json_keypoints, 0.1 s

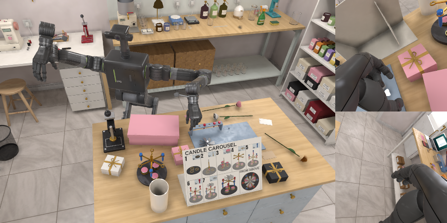R 480 -247 454, 0 0 -100, 100 0 0, 96, tips 15 -12 123, 21 106 124, 4 106 125, -13 107 122, -28 104 102. L 396 510 153, 8 -13 -99, -88 -47 -1, 26, tips 15 -18 124, 15 -75 125, 6 -43 74, -10 -41 66, -21 -39 60. Base. Camera 1431 575 1186, -73 -14 -67, -21 98 2
{"right": {"points": [479.9, -247.5, 574.3, 422.1, -247.4, 454.2, 538.1, -247.4, 454.4], "thumb": [14.9, -12.0, 123.1], "index": [21.1, 105.6, 124.2], "middle": [3.9, 106.3, 125.3], "ring": [-12.5, 106.7, 121.6], "little": [-28.2, 104.4, 102.2]}, "left": {"points": [386.5, 525.7, 271.4, 375.5, 499.0, 152.6, 416.4, 520.8, 152.9], "thumb": [15.1, -18.1, 124.4], "index": [15.5, -75.5, 125.2], "middle": [6.1, -43.4, 74.4], "ring": [-9.9, -40.6, 65.7], "little": [-21.4, -39.1, 59.6]}, "base": [0.0, 0.0, 0.000]}

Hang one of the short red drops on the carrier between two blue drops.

{"right": {"points": [479.3, -247.3, 574.5, 421.6, -247.3, 454.3, 537.6, -247.4, 454.7]}, "left": {"points": [349.7, 554.5, 260.4, 334.5, 534.3, 140.8, 376.2, 555.5, 141.1], "thumb": [15.3, -18.2, 124.5], "middle": [6.7, -44.0, 74.0], "ring": [-9.9, -40.6, 65.0], "little": [-21.0, -39.1, 59.4]}}
